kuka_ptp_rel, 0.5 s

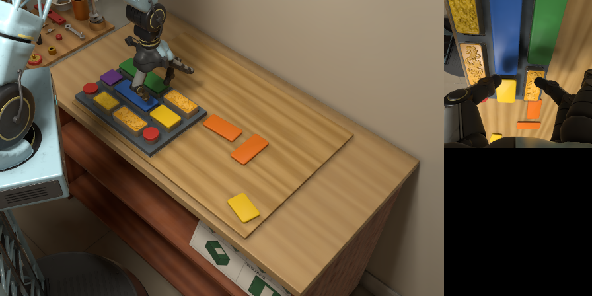R joints -48 42 -4 123 10 14 3, 450 370 114, 3 1 -100, 85 53 3, 66, tips 0 -45 171, 30 126 156, 0 44 173, -30 122 160. Torso joints 642. Base. Camera 280 -861 1243, 20 63 -75, 96 -28 2

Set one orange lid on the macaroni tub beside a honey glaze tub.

PTP_REL {A1 14.66, A2 1.79, A3 1.14, A4 -5.91, A5 -2.47, A6 3.59, A7 -13.48}
GRIP(66.1)
